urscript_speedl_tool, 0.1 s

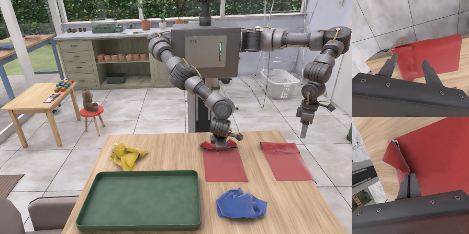R 188 720 1000, 12 86 49, 0 50 -87, 4. L 563 634 979, 0 100 0, -47 0 -88, 60. Base. Camera 756, -2 48 88, 100 4 0

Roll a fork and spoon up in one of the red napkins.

speedl(in_tool([0.001, 0.011, 0.001, 0.00, 0.00, 0.00]), a=5) # right
rq_move(245) # right
speedl(in_tool([0.000, 0.000, 0.000, 0.00, 0.00, 0.00]), a=5) # left
rq_move(116) # left
set_base([0.000, 0.000, 0.00])
